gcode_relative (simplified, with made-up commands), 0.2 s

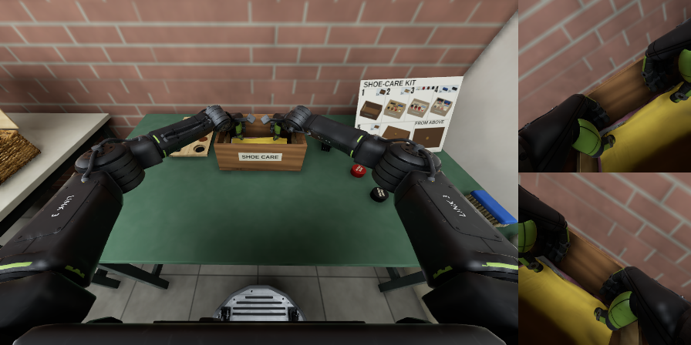R 719 -65 72, 22 17 -96, 96 11 24, 23, tips 15 27 124, 21 67 125, 4 63 124, -13 67 122, -28 69 109. L 721 75 73, 22 -17 -96, -97 9 -24, 23, tips 15 -27 124, 21 -67 125, 4 -64 125, -12 -65 121, -28 -68 110. Base. Head 0 49. Camera 101 0 528, 66 0 -75, 0 -100 0

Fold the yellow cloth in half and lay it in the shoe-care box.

T1 G91 G1 X-0.7 Y-0.1 Z19.0 A-0.3 B1.5 C0.0 S28.0
T1 M100 (middle) 0.1 2.3 -0.1
T2 G91 G1 X-1.3 Y-0.1 Z19.4 A0.2 B1.2 C-0.2 S26.6
T2 M100 (middle) 0.0 -1.4 0.8
